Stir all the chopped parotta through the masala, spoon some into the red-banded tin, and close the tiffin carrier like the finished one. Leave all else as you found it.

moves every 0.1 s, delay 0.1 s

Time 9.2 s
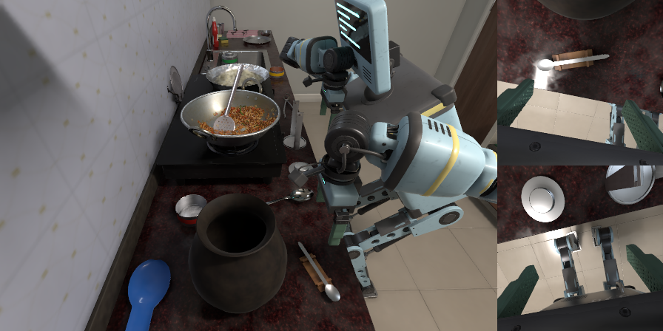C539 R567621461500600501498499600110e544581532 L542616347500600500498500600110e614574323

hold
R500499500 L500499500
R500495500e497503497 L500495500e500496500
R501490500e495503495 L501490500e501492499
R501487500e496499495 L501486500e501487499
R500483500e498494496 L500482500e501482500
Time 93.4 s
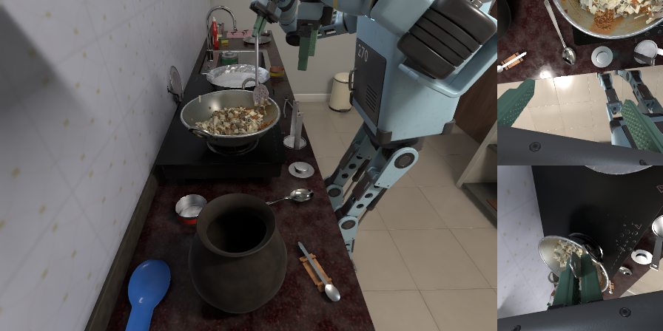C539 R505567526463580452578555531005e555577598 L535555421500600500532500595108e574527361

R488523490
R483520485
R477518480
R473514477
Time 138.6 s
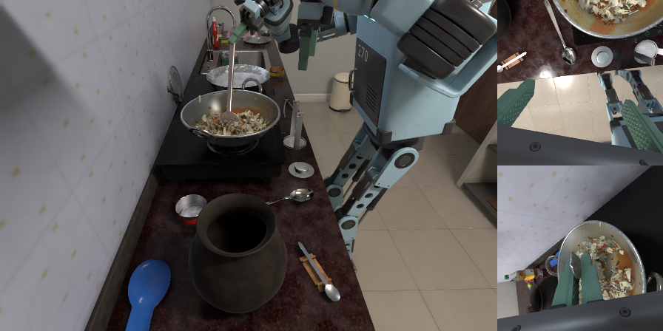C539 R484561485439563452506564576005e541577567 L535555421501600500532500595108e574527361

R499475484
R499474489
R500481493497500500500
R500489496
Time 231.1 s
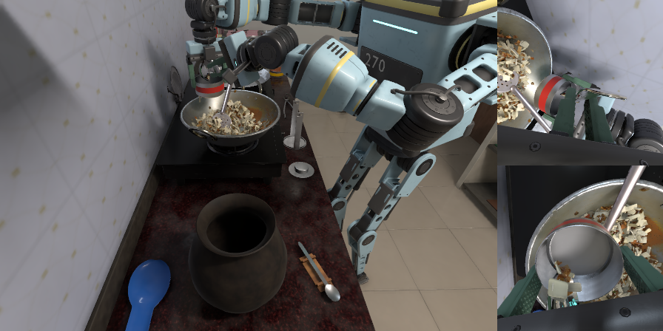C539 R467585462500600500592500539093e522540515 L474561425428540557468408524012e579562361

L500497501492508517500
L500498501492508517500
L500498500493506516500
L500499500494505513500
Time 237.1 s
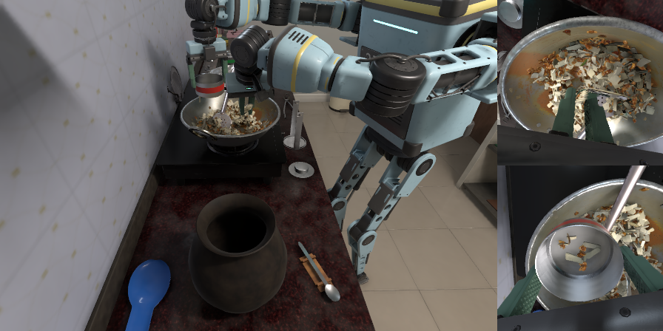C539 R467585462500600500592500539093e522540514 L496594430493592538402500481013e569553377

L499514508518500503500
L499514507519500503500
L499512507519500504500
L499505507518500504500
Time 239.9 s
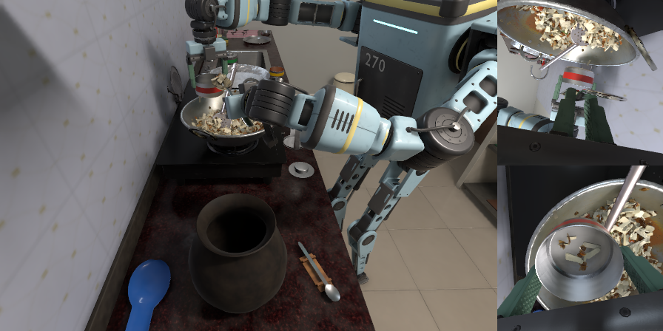C539 R467585461500600500592500539093e522540514 L491576407464540584408500461013e585570356

L490495515499500500500
L485494521
L483494523498500501500
L485493520495500505500
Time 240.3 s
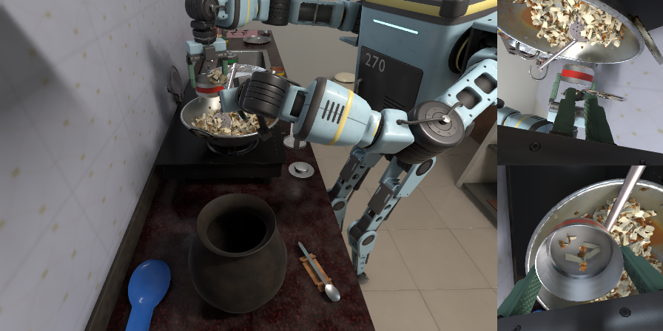C539 R467585461500600500592500539093e522540514 L486574412465541584408500461013e581568361

L488493515492500509500
L492492509490501513500
L494493507488502516500
L494493506487502517500
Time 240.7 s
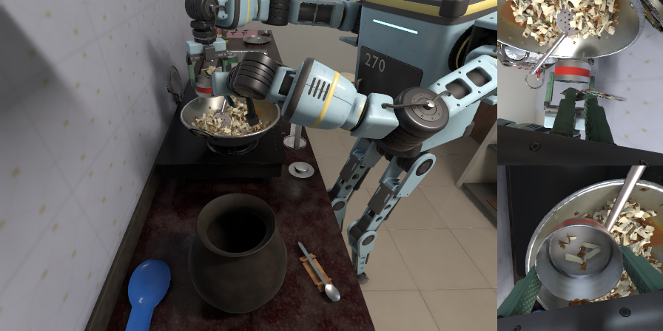C539 R467585462500600500592500539093e522540514 L481571419460546579409484463012e577564365

L494492506488502517500
L494492506488502517500
L494493505487502517500
L495492504487503517500
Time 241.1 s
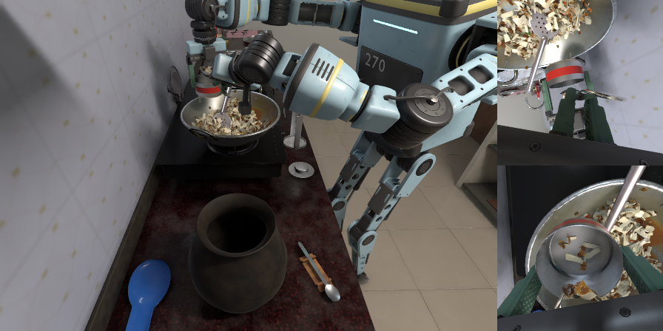C539 R467585462500600500592500539093e522540514 L478568422450550571415455472013e577562364

L496493503488504517500
L497494503488505516500e501494496
L497494502488506516500
L497493502488506516500
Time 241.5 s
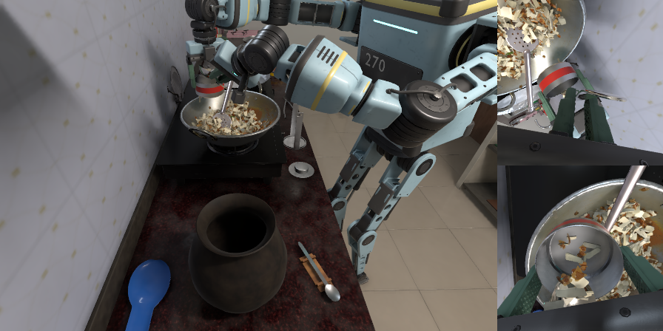C539 R467585461500600500592500539093e522540515 L476565424441550564429431488013e577560363

L497493502488505516500
L498493503488505516500
L498494502488506516500
L498495501490506517500
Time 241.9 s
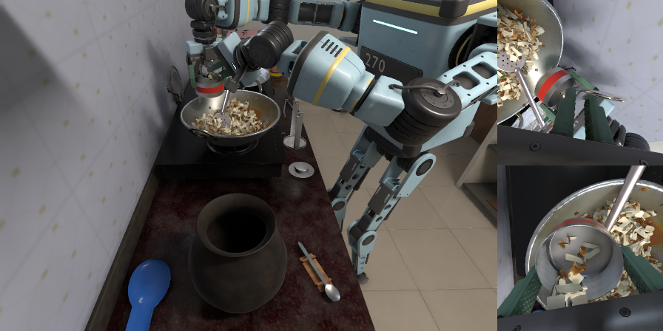C539 R467585462500600500592500539093e522540515 L475563425434546559448415509013e578559362

L499497501491507518500
L500497501492507518500
L500497501492507518500
L500498501492508518500
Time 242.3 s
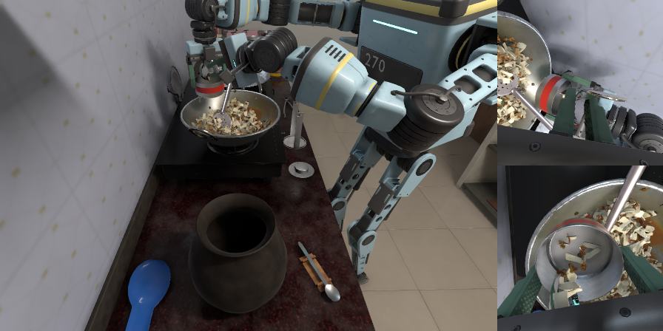C539 R467585461500600500592500539093e522540515 L474561425429537560474407527013e579562360

L500498501492508518500
L500498500493507516500
L500498500494506514500
L500499500495504511500
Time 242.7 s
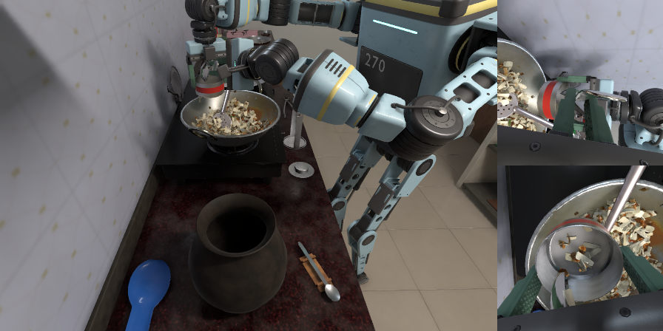C539 R467585462500600500592500539093e522540515 L474560425428526564502408540013e581567360

L500499501497503507500
hold
L500499500500500501500
L500500500
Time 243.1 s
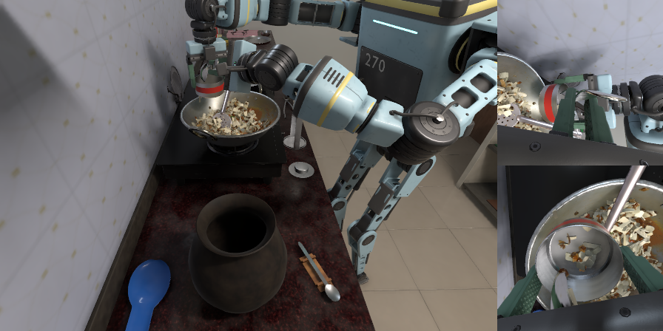C539 R467585462500600500592500539093e522540515 L474560426428522566514412545012e581570360

hold
hold
L500500500500500500500
hold
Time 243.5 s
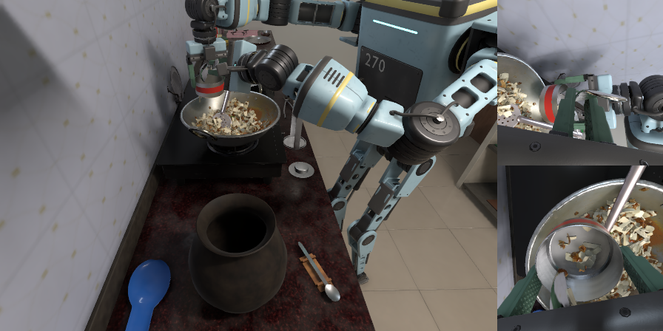C539 R467585462500600500592500539093e522540515 L474560426428522566514412545012e581570360

hold
hold
hold
hold
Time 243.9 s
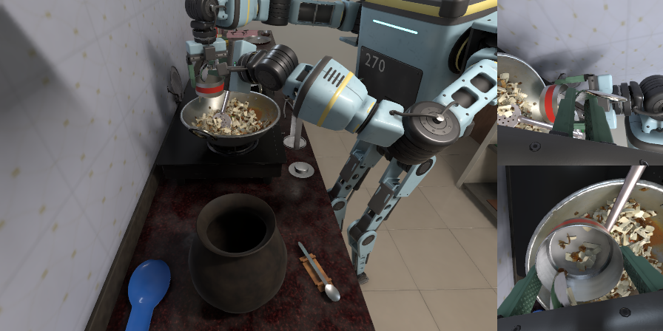C539 R467585462500600500592500539093e522540515 L474560426428522566514412545012e581570360

hold
hold
L501500500502499497500
L501500499504498494500
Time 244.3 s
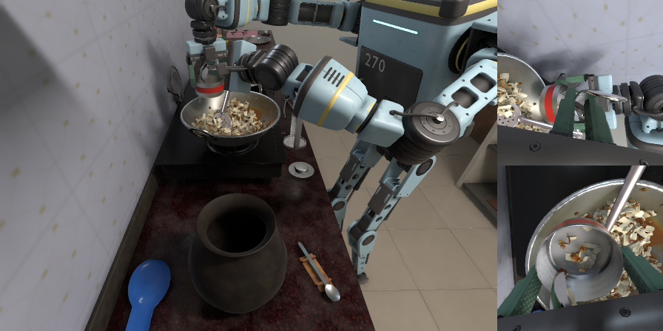C539 R467585461500600500592500539093e522540515 L474560426428522566514412545012e581570360

L501500498506496491500
L502502497509494487500
L503503496512493482500
L504502495514492479500
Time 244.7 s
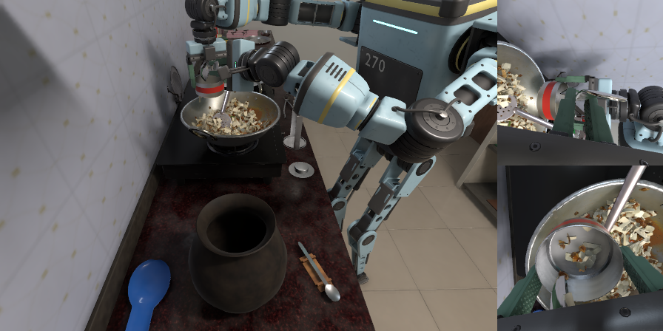C539 R467585462500600500592500539093e522540515 L474560425427526564499407537012e581567359

L505502493514491478500
L506504492515491476500
L509504489515492475500
L512505485515492475500
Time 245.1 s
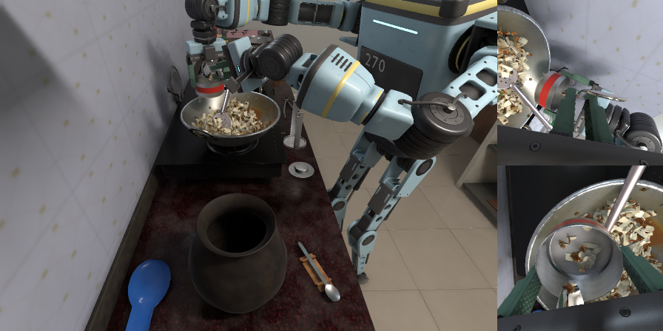C539 R467585462500600500592500539093e522540515 L477562422430537561464408513012e582564357

L513505484514493475500
L513504484513493475500
L513502482511492474500
L512501480509492473500
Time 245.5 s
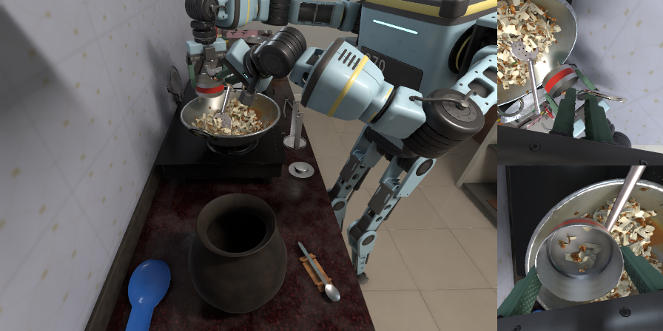C539 R467585461500600500592500539093e522540515 L482564415439548563431428489012e584561354

L511499480508493473500
L512498481507492473500
L515499487502488475500
L518500492496484477500
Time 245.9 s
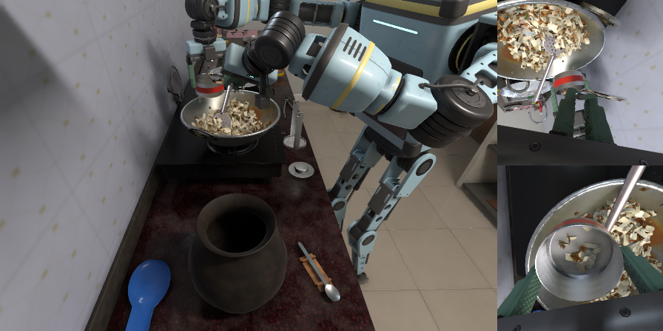C539 R467585461500600500592500539093e522540515 L488564407455562564411465472012e583554354

L521501497491481480500
L523502500488479481500
L524502500487479481500
L525501501487479481500
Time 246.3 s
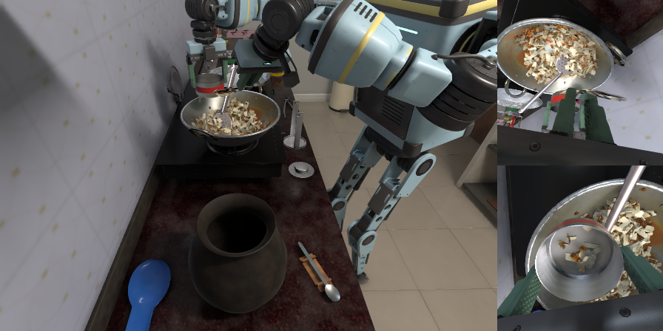C539 R467585462500600500592500539093e522540515 L497564405463582544415489449012e584544353

L524501501487479482500e495474511
L523501501488480483500e494476514
L521501501490483485500
L517503502492487488500
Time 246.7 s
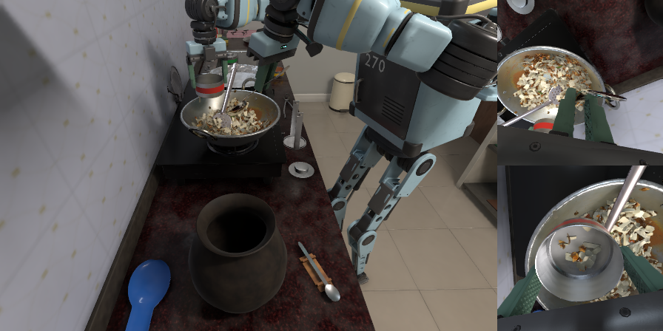C539 R467585462500600500592500539093e522540515 L508565405479596517433499426012e582533358

L510514502495492492500
L502523502498496497500
L496529504500498500500
L493530506502500503500
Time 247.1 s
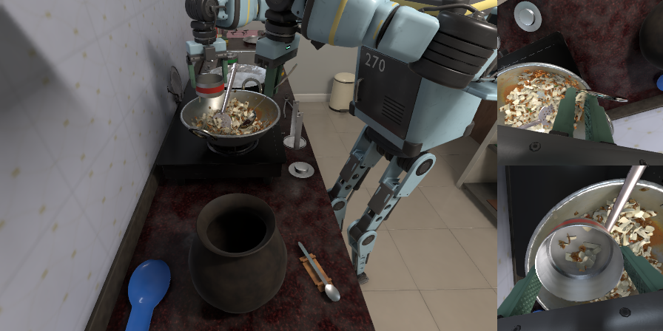C539 R467585462500600500592500539093e522540514 L512571406490599507444500417012e580532361

L490530508504501505500
L488529508505500506500
L485528510506500508500
L481526513507500511500
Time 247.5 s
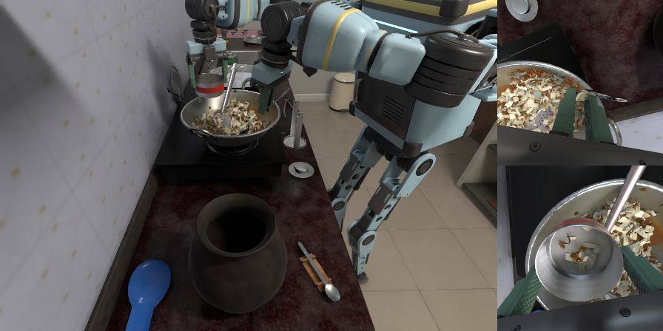C539 R467585462500600500592500539093e522540514 L508584409484598511444500417013e579540360

L477525516509500514500
L475522518511500515500
L475519518511500516500
L476517517511500516500
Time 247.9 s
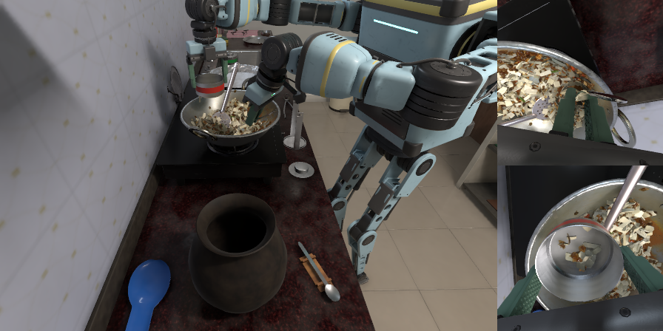C539 R467585461500600500592500539093e522540514 L498595416465591523444500417013e580550359

L478513516512500516500
L480508515512500516500
L486501510511500516500
L494495502511501516500
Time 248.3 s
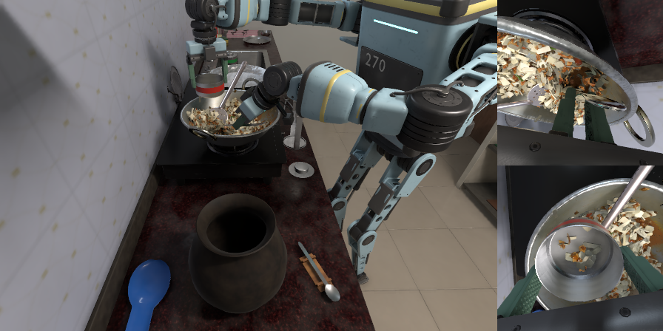C539 R467585461500600500592500539093e522540514 L489601422445575537444500417013e581561358

L500488491512504516500e521512480
L504485482511507513500e523508478
L505484477509508511500
L505484476508509510500
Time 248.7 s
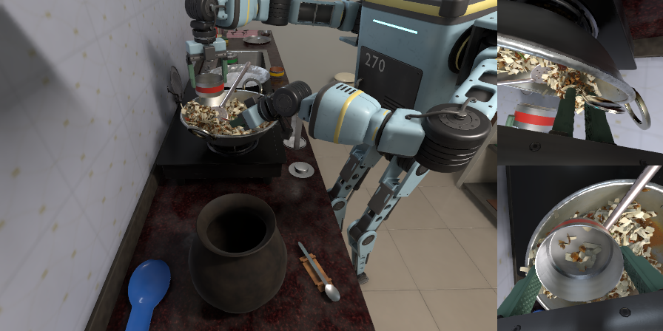C539 R467585462500600500592500539093e522540515 L488597419433554551439501420013e589567350

L502480477507511508500
L501478480505514505500
L500476486503516503500
L499475490502517502500
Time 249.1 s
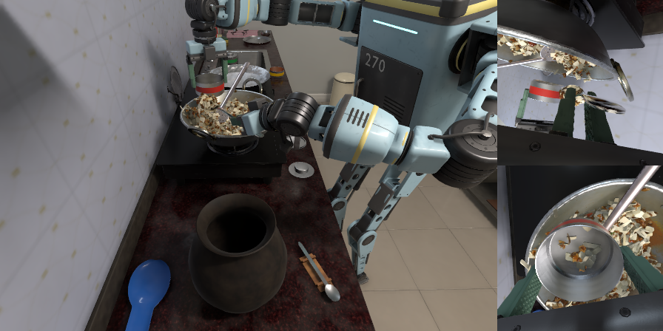C539 R467585461500600500592500539093e522540515 L490588409438541567426501432013e595572347

L499475491501517502500
L500477492501516501500
L500483494500512500500
L500489496500508501500
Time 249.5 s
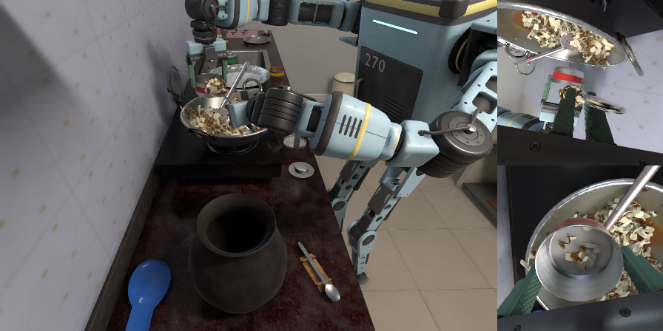C539 R467585462500600500592500539093e522540515 L490578405458538582411500454013e588569352

L500494498
hold
hold
hold
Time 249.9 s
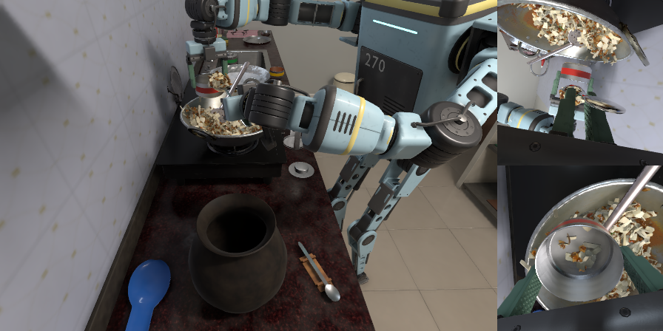C539 R467585461500600500592500539093e522540515 L490574404463538585408500461013e585567354

hold
hold
hold
hold
